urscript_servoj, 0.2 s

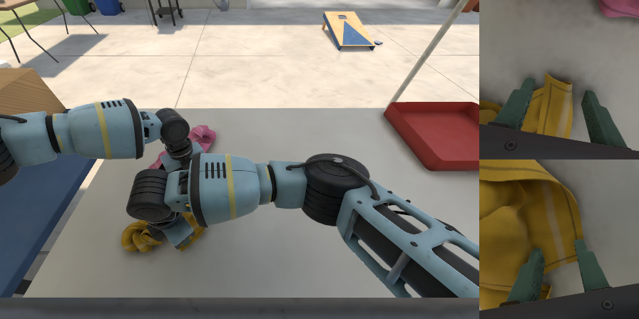R joints 96 -12 -93 84 70 -89 143, 358 152 24, 1 0 -100, -72 -69 0, 36. L joints 113 29 -108 85 97 -70 -94, 526 150 20, -11 -8 -99, 54 -84 1, 55. Torso joints 407. Base. Head 0 50. Camera 190 0 528, 64 0 -77, 0 -100 0
servoj([1.6799, -0.2019, -1.6200, 1.4688, 1.2172, -1.5615, 2.4890]) # right
rq_move(172) # right
servoj([1.9735, 0.5142, -1.8829, 1.4897, 1.6883, -1.2252, -1.6361]) # left
rq_move(128) # left
set_torso([0.407])
set_base([0.000, 0.000, 0.0000])
set_head([0.0005, 0.8732])

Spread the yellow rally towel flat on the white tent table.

servoj([1.6766, -0.2021, -1.6225, 1.4663, 1.2141, -1.5587, 2.4878]) # right
set_base([0.000, 0.000, -0.0001])
